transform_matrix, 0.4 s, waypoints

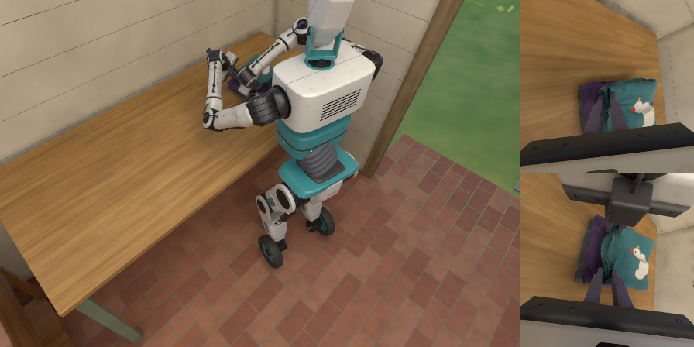R 490 4 81, 54 -46 -71, 20 -75 63, 20. L 609 30 79, 34 -55 -76, 19 -75 63, 14. Base. Camera -606 686 1053, 50 -34 -79, -54 -84 2
right matrix: 0.816 0.197 0.543 0.490 0.483 -0.748 -0.455 0.004 0.316 0.634 -0.706 0.081; gripper: 0.020
left matrix: 0.920 0.192 0.341 0.609 0.361 -0.750 -0.554 0.030 0.150 0.633 -0.760 0.079; gripper: 0.014
base: 0.000 0.000 0.000

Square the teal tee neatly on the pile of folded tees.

right matrix: 0.828 0.215 0.518 0.486 0.441 -0.821 -0.363 0.019 0.347 0.529 -0.774 0.081; gripper: 0.023
left matrix: 0.926 0.212 0.313 0.605 0.343 -0.820 -0.459 0.045 0.160 0.532 -0.832 0.079; gripper: 0.022
